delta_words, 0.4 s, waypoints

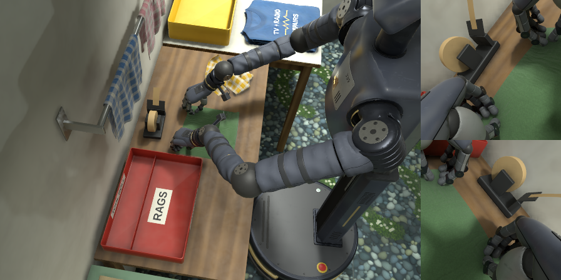R -16 1308 985, -2 100 -1, -97 -3 -26, 3, tips 17 44 119, 21 59 123, 4 64 123, -12 64 121, -27 66 109. L -48 1307 816, -2 100 2, 82 3 -57, 7, tips 16 -40 120, 21 -60 123, 4 -65 124, -12 -64 122, -28 -65 109. Base. Camera 2099, 3 84 54, 100 -3 0

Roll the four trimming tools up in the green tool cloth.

R right 2 down 5 away 1 tipaway 0 open 22t498483505i501508503m500502502r500501500l500501500 L right 2 down 4 near 2 tipaway 0 open 18t499512504i500493502m500498502r500498500l501498500
